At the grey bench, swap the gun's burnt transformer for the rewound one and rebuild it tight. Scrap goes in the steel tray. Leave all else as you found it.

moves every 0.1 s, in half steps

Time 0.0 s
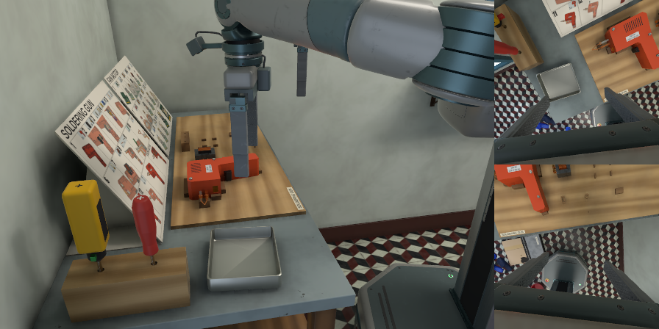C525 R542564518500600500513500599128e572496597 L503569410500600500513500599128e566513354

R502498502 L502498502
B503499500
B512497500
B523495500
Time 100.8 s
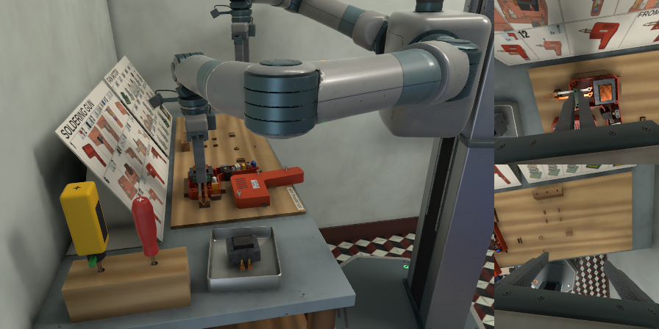C525 R500564567500600500513500599128e552503634 L474602453500600500484500599009e517531380

hold
L502502500
L502506502500502502500
L502510502
L502510502500502500500
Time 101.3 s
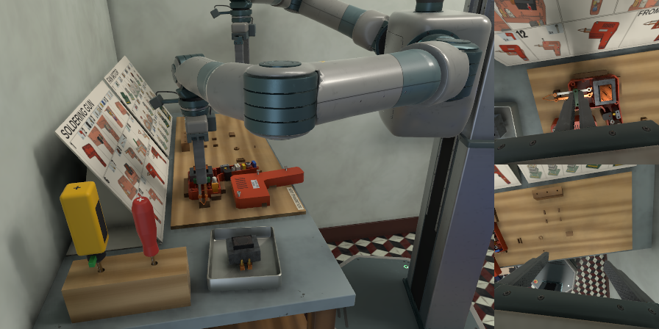C525 R500564567500600500513500599128e552504634 L474603454500600500484500599009e517532380

L502510500
L502510500
L502510500
L502510500
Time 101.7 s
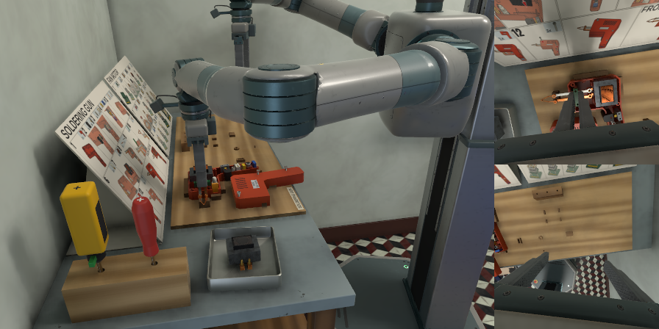C525 R500564567500600500513500599128e552504634 L474606454500600500485500599009e517533380

L502512500
L502512500
L502514500
L502518500
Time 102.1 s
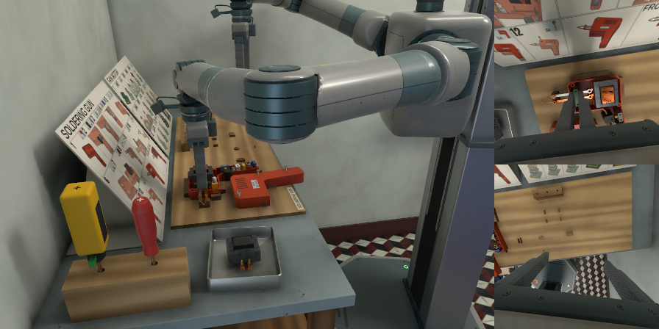C525 R500564567500600500513500599128e552503634 L474606454500600500485500599009e517534380

L502520500
hold
hold
L502508500
L502500500
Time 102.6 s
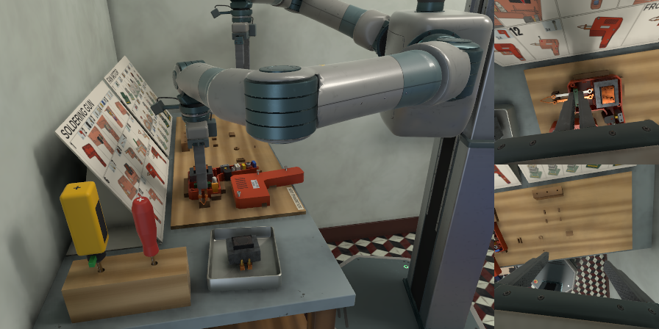C525 R500564567500600500513500599128e552504634 L474607454500600500485500599009e516534380

L502498500
L502498500500500500512
hold
hold
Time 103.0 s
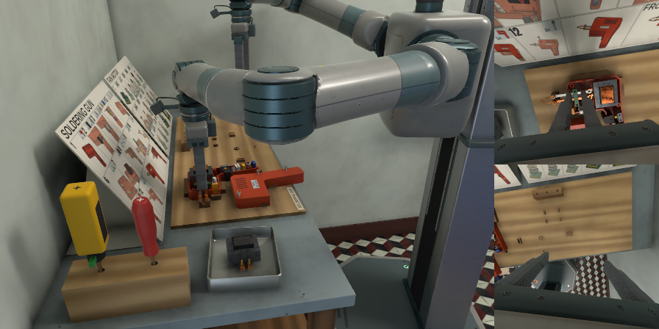C525 R500564567500600500513500599128e552504634 L474607454500600500485500599021e516534380

hold
L502496500
L502482500
L508466502
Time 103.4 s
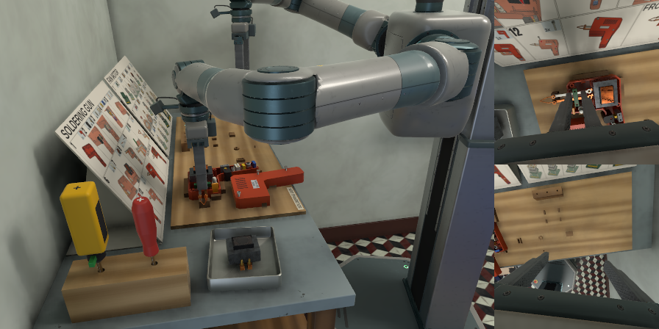C525 R500564567500600500513500599128e552503634 L474606454500600500485500599021e516534380

L534454510500496502500e504472496
L569454519500492500500
L607466529500490500500
L631480536500488500537
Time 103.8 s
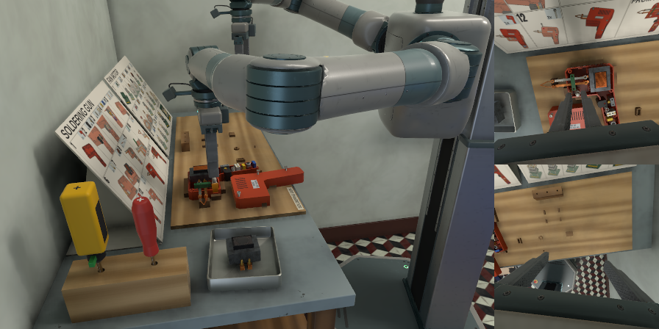C525 R500564567500600500513500599128e552504634 L483599457500600500481500598021e518529378

L646494541500488500500
L648502541500488498500e491496514
L634510538500488498500e485498523
L611516531500490498500e483502525
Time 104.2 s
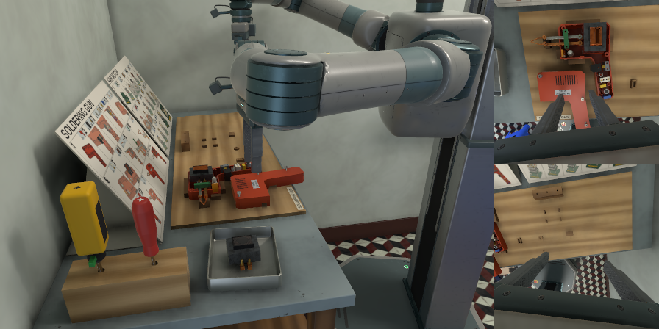C525 R500564567500600500513500599128e552503634 L508598464499600500474500596058e517528379

L571516519
L536508510
hold
L504500500500500498500
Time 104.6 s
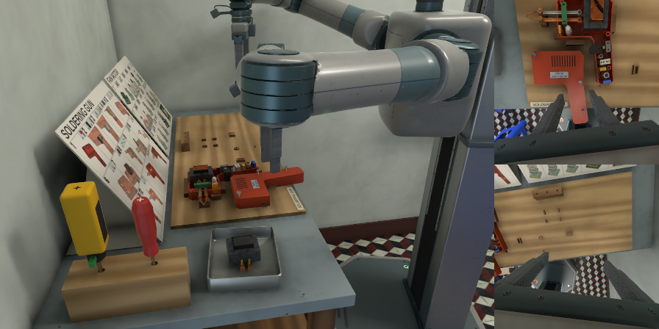C525 R500564567500600500513500599128e552503634 L517600466499600500471500596058e516528382

hold
hold
hold
L504520500
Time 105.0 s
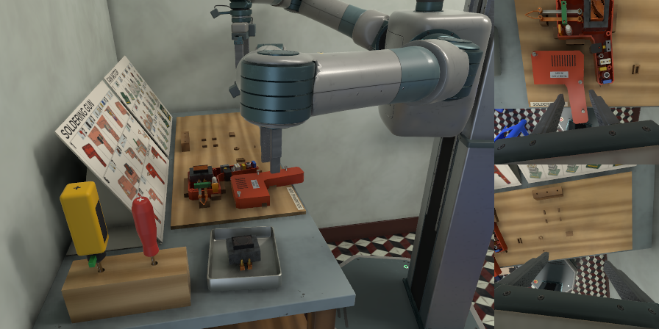C525 R500564567500600500513500599128e552503634 L517601466500600500471500596058e516529382

L504542500500500498500
L504552500
L502546500
L502530500
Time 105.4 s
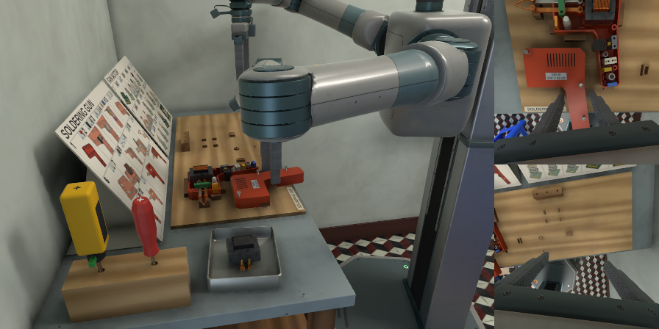C525 R500564567500600500513500599128e552503634 L517609466501600500471501596058e515534382

L502516500
hold
hold
hold
L502498500500500500474
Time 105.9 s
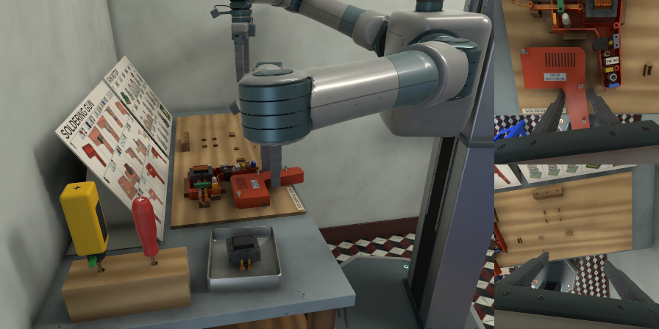C525 R500564567500600500513500599128e552503634 L517611466501600500471500596058e515535382

hold
hold
hold
hold
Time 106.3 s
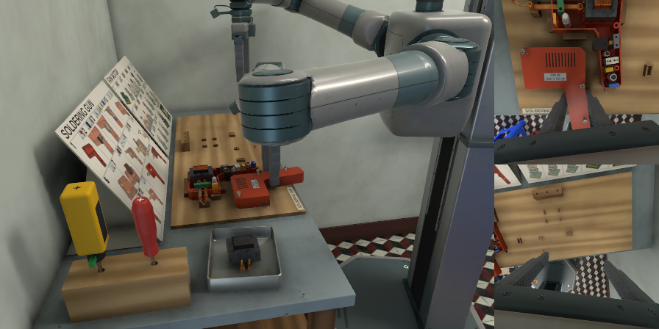C525 R500564567500600500513500599128e552503634 L517611466501600500471500596042e515535382

hold
L502486500
L500470500
L492436504
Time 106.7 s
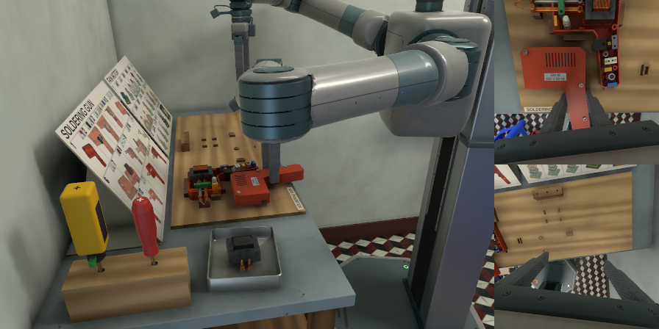C525 R500564567500600500513500599128e552503634 L517608466501600500471500596042e515534382

L480408507e500440504
L447402520
L414416532
L386448541
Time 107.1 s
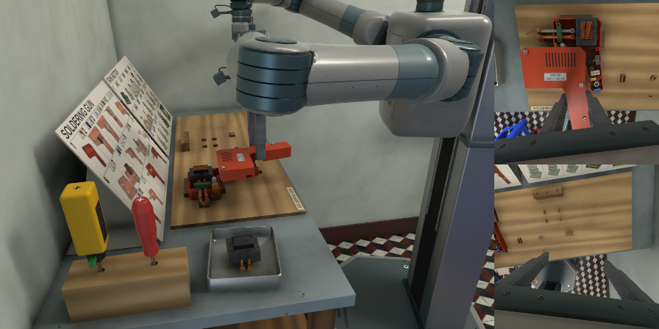C525 R500564567500600500513500599128e552503634 L506592470501600500471500596042e514525385

L374478546
L384506541e469508557
L404524534e474512551
L443532519
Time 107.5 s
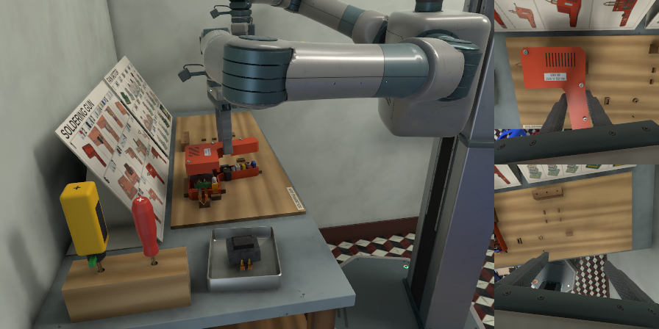C525 R500564567500600500513500599128e552503634 L486593477502600500471501596042e509525395

L476532509
L494522502
hold
hold
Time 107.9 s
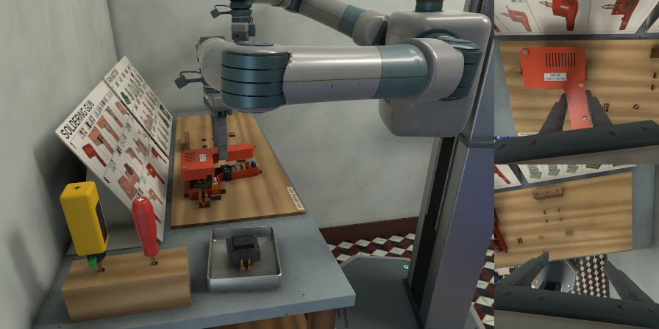C525 R500564567500600500513500599128e552503634 L484597478501600500471500596042e508527396

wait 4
L502498498
hold
L502498498
hold
hold
L514502499
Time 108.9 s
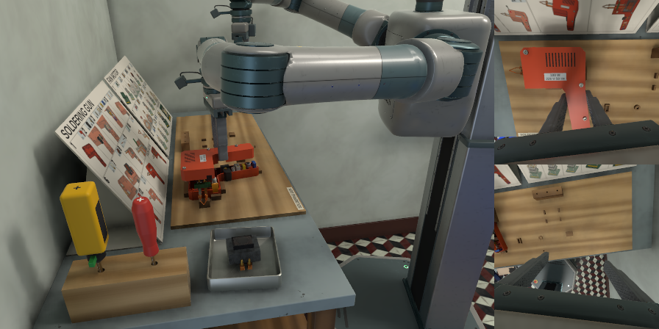C525 R500564567500600500513500599128e552503634 L485597478501600500471500596042e508527396

L524506499500498500500
L522514499
L512518499
L506522498
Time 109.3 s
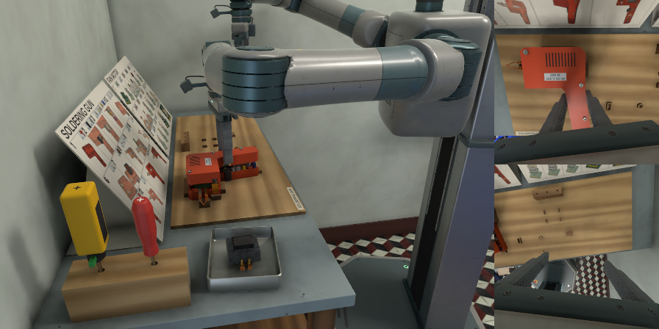C525 R500564567500600500513500599128e552503634 L488600478501600500470500596042e508529395

L502522498
L502518498
L502512500
hold
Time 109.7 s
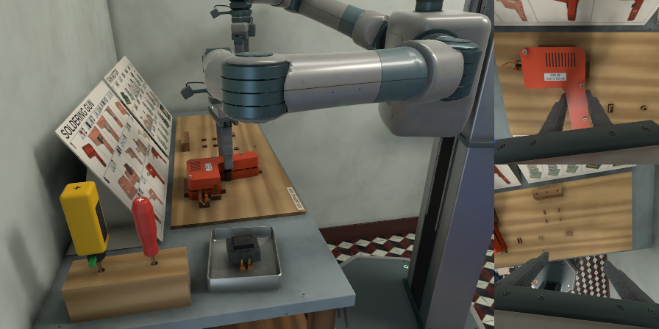C525 R500564567500600500513500599128e552503634 L488603478501600500470500595042e508531395

L504500500
hold
L502498498
L498498498
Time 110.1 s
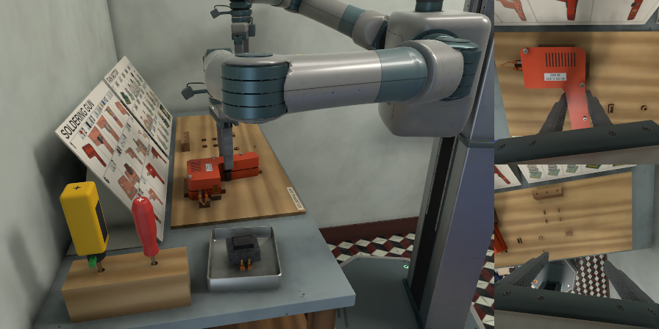C525 R500564567500600500513500599128e552503634 L488604478501600500471500596042e508531395

hold
L500500498
L502502500
L504508500
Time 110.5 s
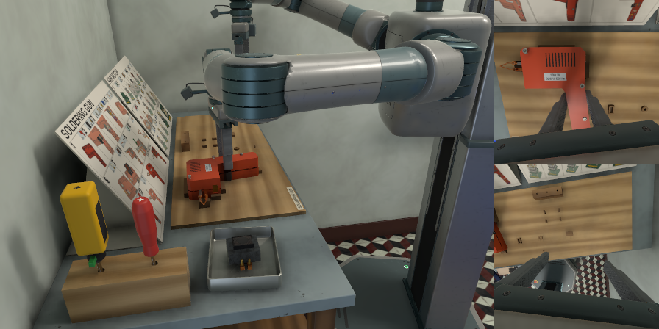C525 R500564567500600500513500599128e552503634 L487604478501600500471500596042e508531395

L504512498
L502510498
hold
hold
hold
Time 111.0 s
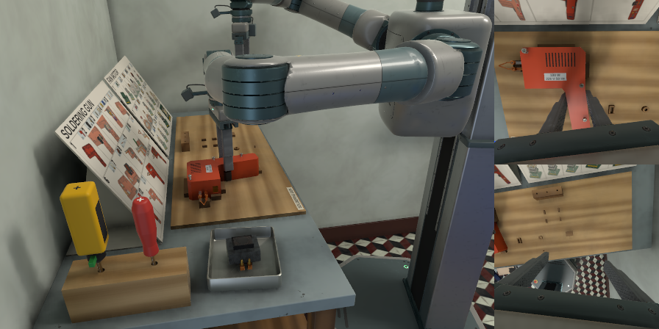C525 R500564567500600500513500599128e552503634 L488605478501600500471500596042e508532396

L502504498
L502500498
L502498498
L502500498500500500516
hold
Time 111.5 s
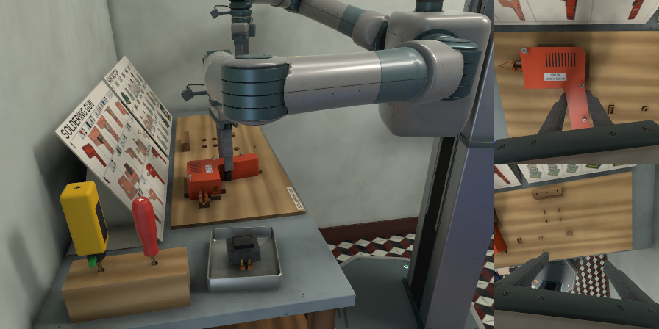C525 R500564567500600500513500599128e552503634 L488605478501600500471500596057e508532395

hold
hold
L502494500
L502482500
L502466500
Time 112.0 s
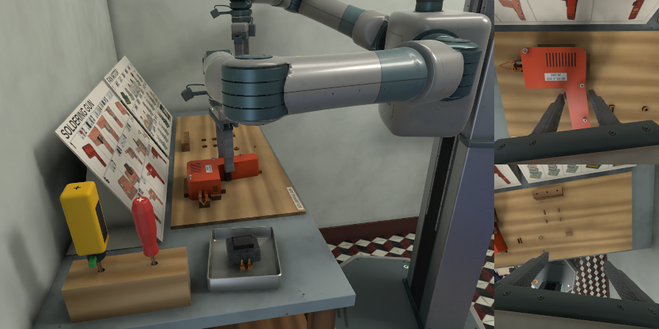C525 R500564567500600500513500599128e552503634 L488604478501600500471500596058e508531395

L502450500
L500440494500500500474
L487442467
L475446435500502500540e526472453
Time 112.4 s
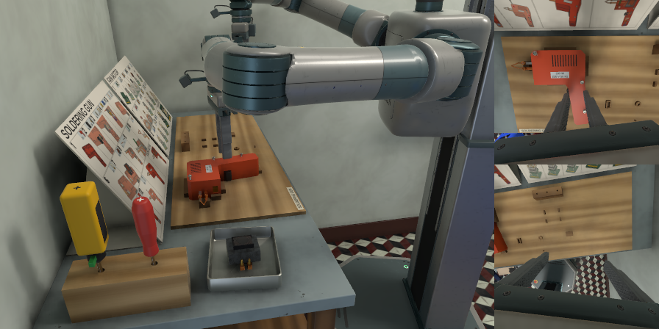C525 R500564567500600500513500599128e552503634 L487595476501600500471500596032e509527394

L462448402500504500500
L455444382
L452440374500504500500
L450438372498504500500
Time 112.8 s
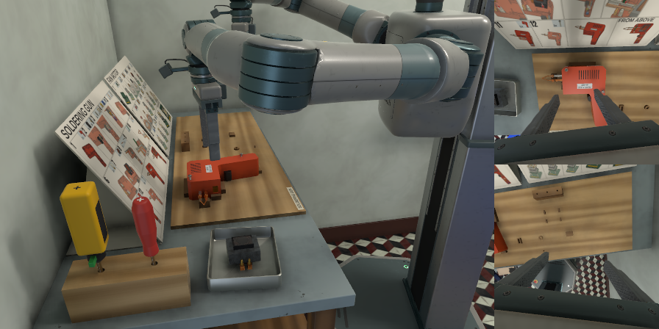C525 R500564567500600500513500599128e552503634 L479585457501600500473500596080e517523381

L448440374498506500500e545484442
L448440374498506502500e540482452
L450440372e538482458
L450438372498504502500e531482467
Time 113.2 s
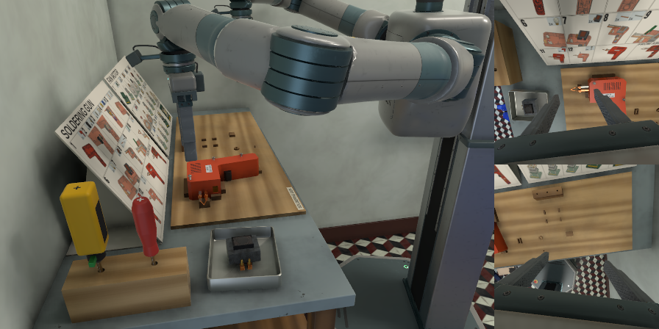C525 R500564567500600500513500599128e552503634 L470575434501600500476500597080e525520371

L450438372500504500500
L450438374498506500500
L450440374
L450444372498504502500
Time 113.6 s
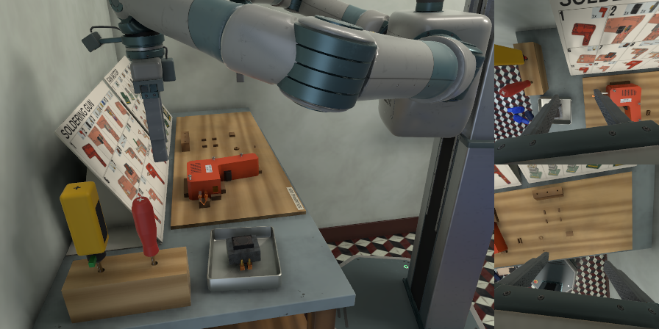C525 R500564567500600500513500599128e552504634 L461564411501600501479500598080e530517367

L448450370498504502500
L446460365498506502500
L446472365
L446482365498504502500
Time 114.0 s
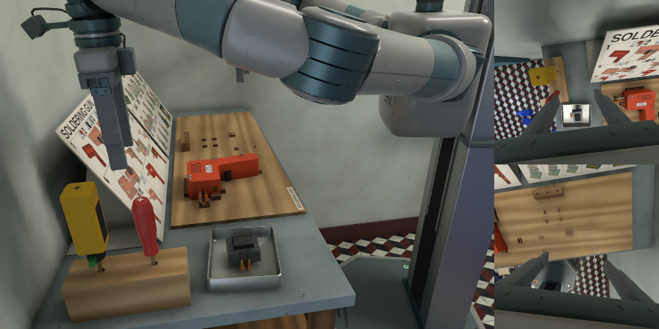C525 R500564567500600500513500599128e552503634 L451557387501600502482499598080e530515367

L449492378496504502500
L459500398496504504500
L475502437
L489500469
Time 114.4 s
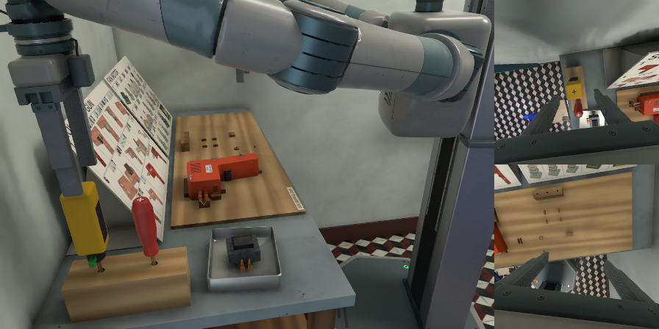C525 R500564567500600500513500599128e552503634 L443556368501600502484498599080e525513373

hold
hold
hold
hold
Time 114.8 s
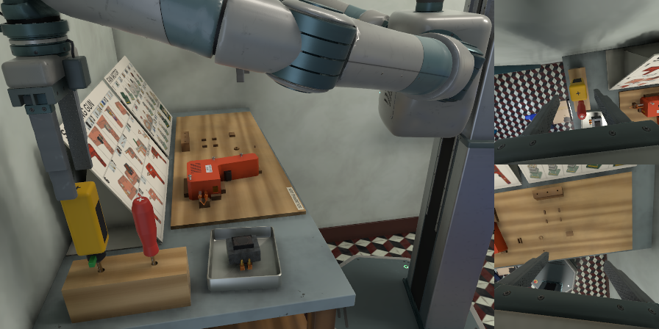C525 R500564567500600500513500599128e552503634 L443556367500600500484500599080e525513373

hold
L502496504
L504496506
hold
hold
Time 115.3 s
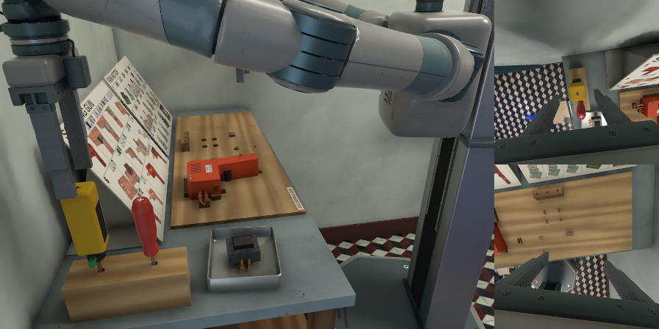C525 R500564567500600500513500599128e552503634 L443556367500600500484500599080e525513373

hold
L502538502500500498500
L500580500500500496500
L500622500e497556486
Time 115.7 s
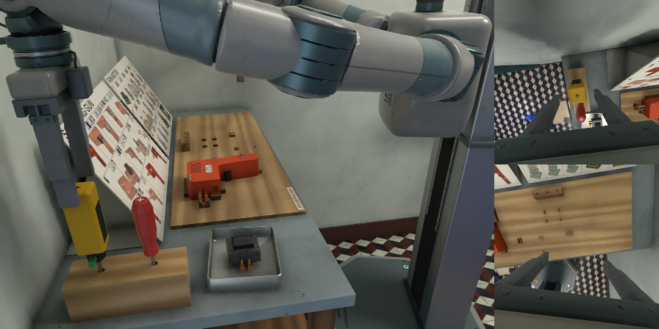C525 R500564567500600500513500599128e552503634 L443562367501600500484500599080e525516372

L500638500e505562480
L504630500
L506606502
L506564508
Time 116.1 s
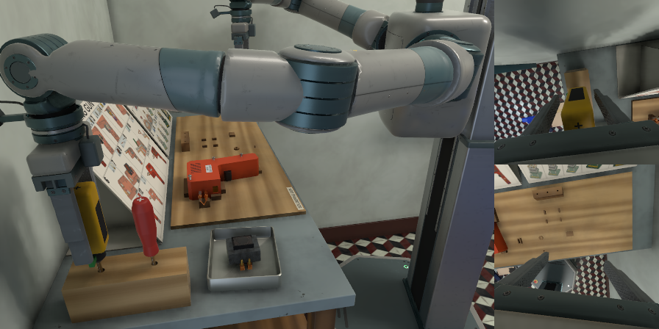C525 R500564566500600500513500599128e552504634 L442586367502600500484500599080e526526368

L503530514
L499506524
L499498532
L497496532
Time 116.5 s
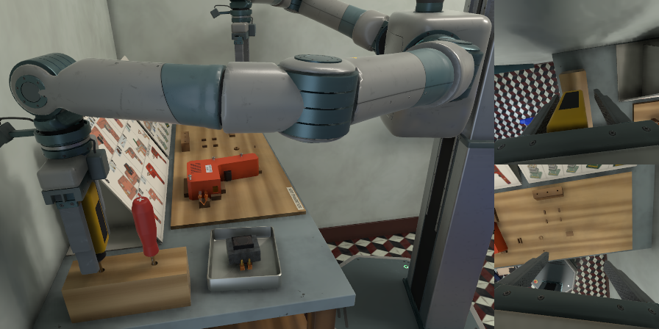C525 R500564567500600500513500599128e552504634 L442590370502600500484500599080e526528368

L499496528
hold
L502496510
L504494492
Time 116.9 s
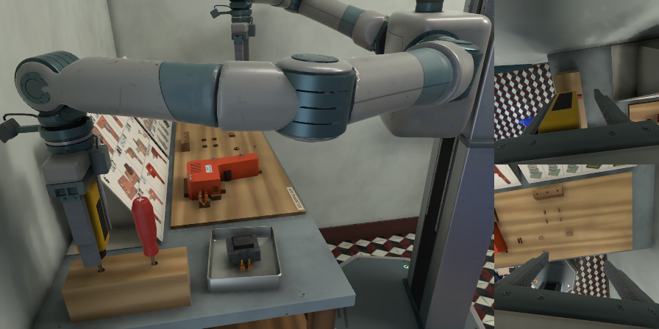C525 R500564567500600500513500599128e552504634 L442590374502600500484500599080e526528369

L507492478
L507486472
L505480476
L505482486
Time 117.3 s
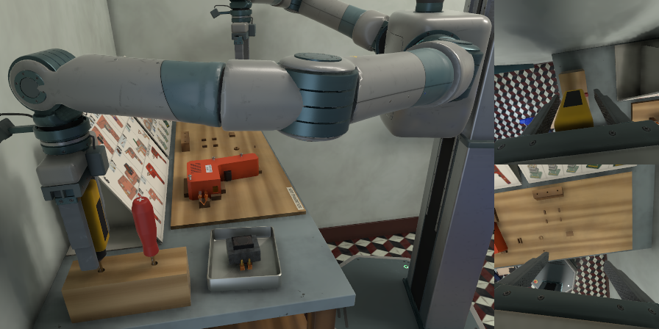C525 R500564566500600500513500599128e552504634 L442588370502600500484500599080e526528368

L504488496500500500460
L504494500500500500460
L502496502500500500460
L502496500500500500484
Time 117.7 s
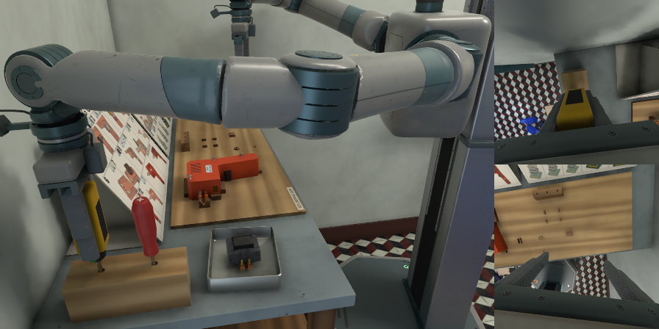C525 R500564567500600500513500599128e552504634 L442587369502600500484500599042e527527368

hold
hold
hold
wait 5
L502476502
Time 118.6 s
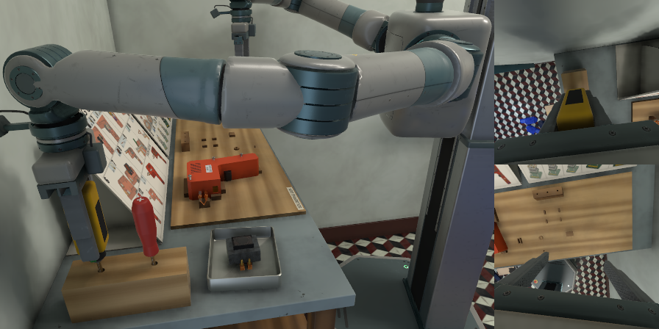C525 R500564567500600500513500599128e552504634 L442587369502600501484500599042e526527368

L502454502
L502426502
L502410502
L502406502
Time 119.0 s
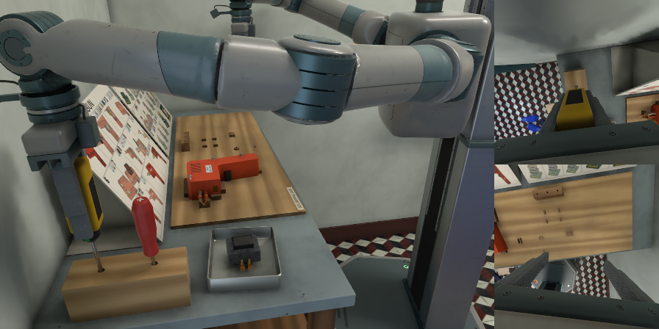C525 R500564567500600500513500599128e552504634 L442575369502600501484499599042e525523370

L502412502
L502426502
L504442508
L514464539
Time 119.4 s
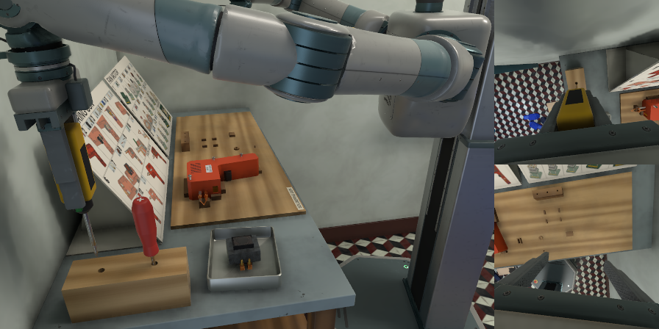C525 R500564567500600500513500599128e552504634 L442563369502600501484500599042e524516373

L527480577
L539492612
L546494632500500500500e515500485
L550496644
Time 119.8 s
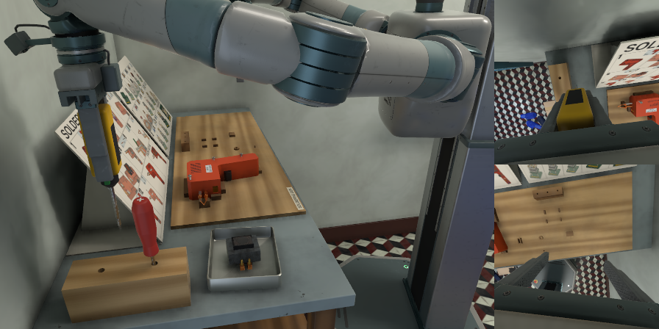C525 R500564566500600500513500599128e552504634 L448562388501600499484501599042e527516369

L551494648502500500500
L551496648
L549496648
L549496648
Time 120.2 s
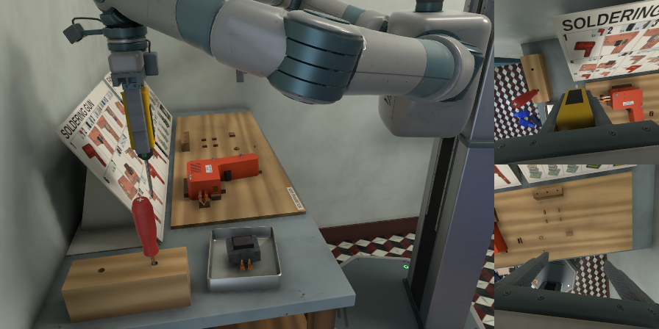C525 R500564567500600500513500599128e552503634 L456562414500600499484501599042e527516370

L549496648
L549498648e464488550
L549502646e461486556
L544514630
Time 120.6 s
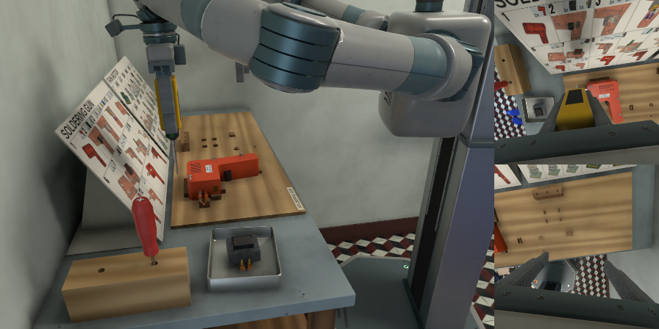C525 R500564567500600500513500599128e552503634 L464563440500600499484501599042e521514378

L537528608502498500500
L525532567
L513526533
hold
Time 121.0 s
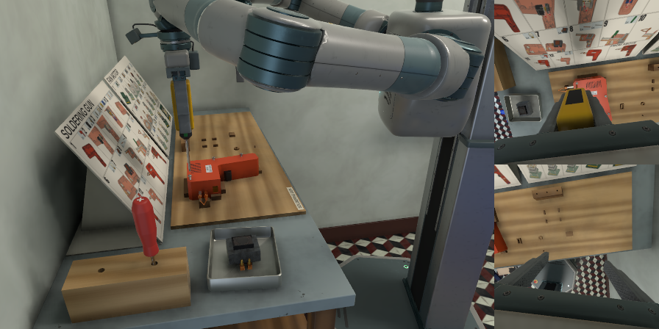C525 R500564567500600500513500599128e552503634 L468568451501600500483500599042e517515383

hold
L502498500
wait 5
L502496498
hold
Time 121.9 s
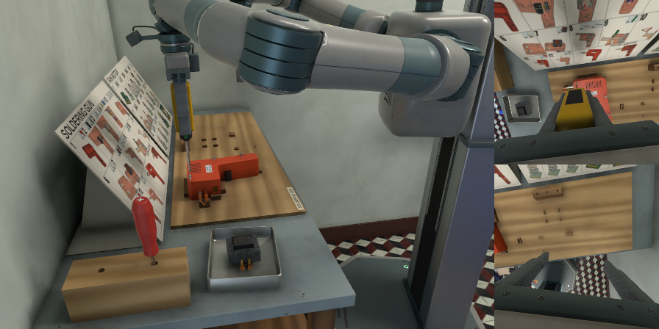C525 R500564567500600500513500599128e552503634 L467569451501600500483500599042e517516383

hold
hold
L504498500
L504504500500502502500
L504510500
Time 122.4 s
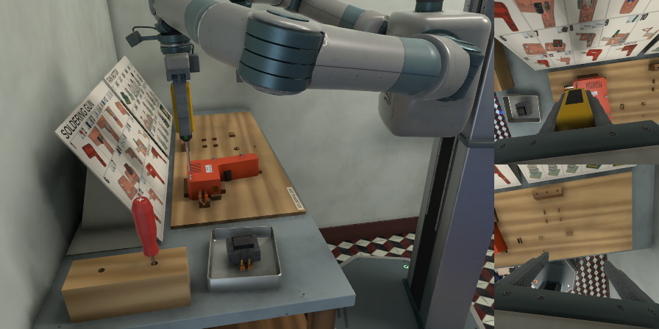C525 R500564567500600500513500599128e552503634 L467569451500600500484500599042e517516383

L502520498
L502526498
L502526500
L502524500
